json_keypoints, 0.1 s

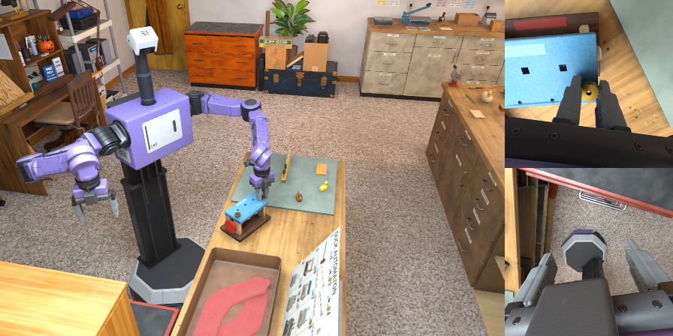R 418 -481 334, 0 0 -100, -57 -82 0, 94. L 591 130 131, 0 2 -100, 28 96 2, 22. Base. Camera 1397 -845 1130, -55 62 -56, 75 66 -1
{"right": {"points": [417.9, -481.0, 453.8, 450.4, -433.9, 334.0, 385.6, -527.7, 333.7]}, "left": {"points": [591.2, 127.5, 251.2, 597.3, 150.6, 131.7, 585.4, 110.0, 130.7]}, "base": [0.0, 0.0, 0.000]}

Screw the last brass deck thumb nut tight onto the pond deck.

{"right": {"points": [417.9, -481.7, 453.0, 450.5, -434.5, 333.1, 385.7, -528.3, 332.8]}, "left": {"points": [591.9, 126.6, 251.1, 599.2, 135.3, 131.2, 583.4, 122.7, 131.0]}}
